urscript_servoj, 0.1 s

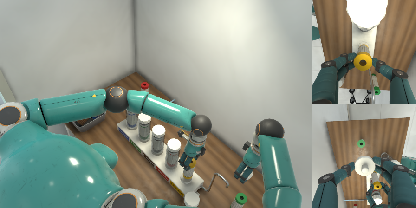R joints 103 93 -92 100 -74 84 38, 433 -414 292, 0 0 -100, -98 20 0, 39, tips 0 -27 144, 12 27 146, -12 29 146. L joints 108 -7 -81 47 -83 84 63, 411 -218 188, 0 1 -100, 98 -20 0, 32, tips 0 24 144, 12 -25 146, -12 -25 146. Torso joints 479. Base. Camera -143 -412 1128, 56 38 -73, 60 -80 4
servoj([1.7925, 1.6259, -1.6012, 1.7512, -1.2884, 1.4659, 0.6607]) # right
rq_move(177) # right
set_thumb([0.000, -0.027, 0.144]) # right
set_index([0.012, 0.027, 0.146]) # right
set_middle([-0.012, 0.029, 0.146]) # right
servoj([1.8846, -0.1193, -1.4117, 0.8157, -1.4519, 1.4606, 1.1010]) # left
rq_move(191) # left
set_thumb([0.000, 0.024, 0.144]) # left
set_index([0.012, -0.025, 0.146]) # left
set_middle([-0.012, -0.025, 0.146]) # left
set_torso([0.479])
set_base([0.000, 0.000, 0.0000])

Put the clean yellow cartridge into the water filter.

rq_move(207) # right
set_thumb([0.000, 0.013, 0.124]) # right
set_index([0.012, -0.008, 0.131]) # right
set_middle([-0.012, -0.009, 0.129]) # right
servoj([1.8732, -0.1232, -1.4202, 0.8152, -1.4585, 1.4490, 1.1020]) # left
rq_move(220) # left
set_thumb([0.000, -0.010, 0.127]) # left
set_index([0.012, 0.004, 0.134]) # left
set_middle([-0.012, 0.004, 0.134]) # left
set_base([0.000, 0.000, -0.0001])
